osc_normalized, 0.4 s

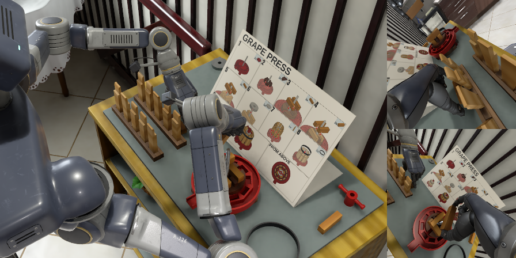R 468 -125 231, 0 0 -100, 92 40 0, 45, tips 15 7 124, 15 89 125, 6 45 63, -10 43 56, -22 42 50. L 515 136 63, 0 0 -100, 4 100 0, 66, tips 15 9 124, 15 -101 125, 6 -43 74, -10 -40 66, -21 -39 60. Base. Camera -27 -725 1143, 38 55 -75, 82 -57 0

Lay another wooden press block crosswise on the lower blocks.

[0.099, -0.280, -0.162, -0.011, 0.003, -0.364, 0.38, 0.000, 0.000, 0.000, 0.000, 0.000, 0.000, 0.000, 0.000, 0.000, 0.000, 0.000, 0.000, 0.000, 0.000, 0.000, 0.000, -0.002, 0.000, 0.000, 0.000, 0.000, -0.38, 0.000, 0.000, 0.000, 0.000, 0.000, 0.000, 0.000, 0.000, 0.000, 0.000, 0.000, 0.000, 0.000, 0.000, 0.000, 0.000, 0.000, 0.000]
